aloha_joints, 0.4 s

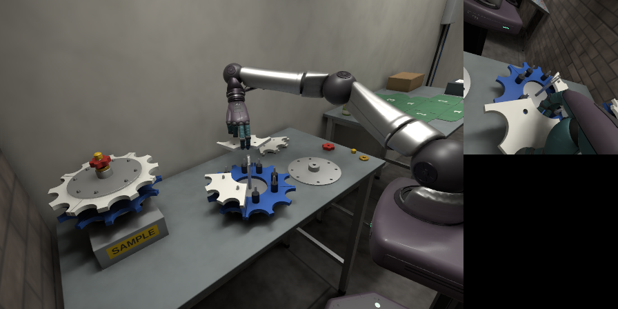R joints 33 74 86 50 -39 109 -104, 591 2 999, 0 1 -100, -65 76 1, 57, tips 15 11 124, 24 83 125, 6 83 125, -10 43 56, -22 42 51. Torso joints 646. Base. Camera 128 619 1374, 57 -67 -48, -79 -61 -8
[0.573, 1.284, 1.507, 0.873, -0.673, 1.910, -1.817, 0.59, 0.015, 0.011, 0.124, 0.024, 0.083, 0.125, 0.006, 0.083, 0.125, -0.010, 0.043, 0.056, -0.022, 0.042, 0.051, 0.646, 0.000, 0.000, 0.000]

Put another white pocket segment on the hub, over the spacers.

[0.380, 1.216, 1.315, 0.791, -0.597, 2.030, -2.112, 0.44, 0.016, 0.038, 0.120, 0.023, 0.071, 0.124, 0.006, 0.069, 0.122, -0.010, 0.043, 0.056, -0.021, 0.041, 0.051, 0.645, 0.000, 0.000, 0.000]
